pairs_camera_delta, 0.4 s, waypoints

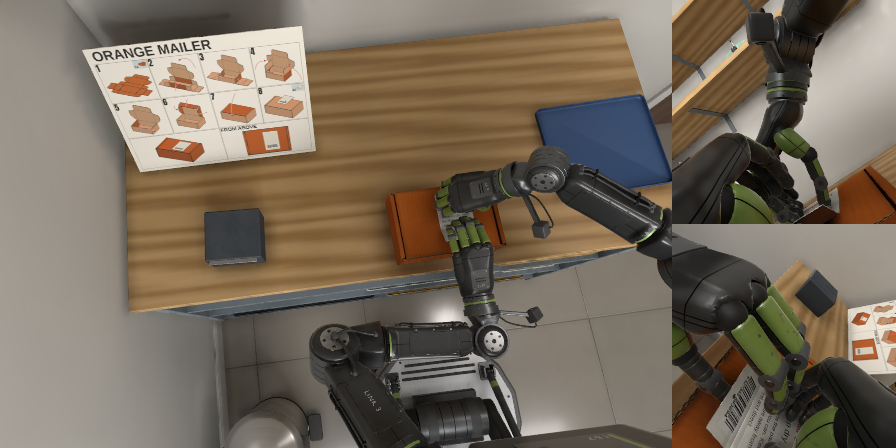R 260 -30 975, -3 20 98, -99 12 -6, 27, tips 15 25 124, 21 68 125, 4 67 125, -12 69 122, -27 71 110. L 270 14 941, -13 -66 74, 8 74 67, 34, tips 16 -20 124, 21 -68 125, 4 -69 125, -13 -69 121, -27 -72 109. Base. Camera 1026, 1 -24 -97

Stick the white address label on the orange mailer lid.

R: position x=+1 y=+1 z=+6 rotation rx=+0.0 ry=+0.2 rz=-0.1 grip=-12 thumb thumb_x=+0 thumb_y=+8 thumb_z=-1 index index_x=-1 index_y=-5 index_z=-1 middle middle_x=+0 middle_y=-2 middle_z=-1 ring ring_x=+0 ring_y=-4 ring_z=+0 little little_x=-1 little_y=-5 little_z=+0 | L: position x=+3 y=+21 z=-8 rotation rx=-5.4 ry=+0.7 rz=-0.3 grip=+11 thumb thumb_x=-1 thumb_y=+5 thumb_z=-1 index index_x=+0 index_y=-6 index_z=+0 middle middle_x=+0 middle_y=-4 middle_z=+0 ring ring_x=+0 ring_y=-5 ring_z=+0 little little_x=+0 little_y=-5 little_z=+0 | base forward=+0 left=+0 turn_left=+0.0
